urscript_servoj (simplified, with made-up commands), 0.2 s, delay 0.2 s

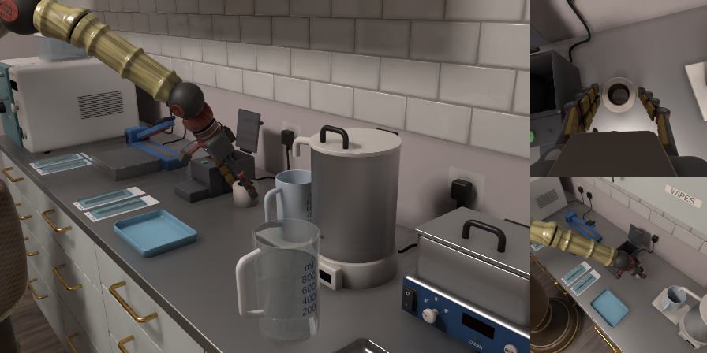R joints 90 32 31 63 33 35 -59, 116 -807 48, 32 -38 -87, -82 -57 -4, 79. Torso joints 191. Camera -1098 -1046 519, 93 14 -34, 14 -99 -4
servoj([1.5739, 0.5508, 0.5448, 1.0945, 0.5826, 0.6142, -1.0272])
rq_move(103)
set_torso([0.191])

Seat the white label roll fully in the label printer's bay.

servoj([1.5122, 0.6988, 0.3696, 0.9951, 0.1903, 0.8524, -0.4881])
